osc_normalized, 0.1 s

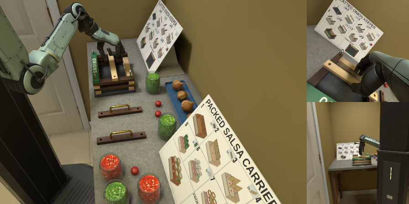R 120 475 133, 0 0 -100, 80 61 0, 35, tips 19 29 148, 30 83 150, 8 83 150, -13 48 79. Base. Camera 674 -303 711, -28 68 -68, 91 40 2

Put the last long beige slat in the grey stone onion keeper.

[0.003, -0.004, -0.016, 0.000, 0.000, 0.000, 0.39, 0.000, 0.000, 0.000, 0.000, 0.000, 0.000, 0.000, 0.000, 0.000, 0.000, 0.000, 0.000, 0.000, 0.000, 0.000]
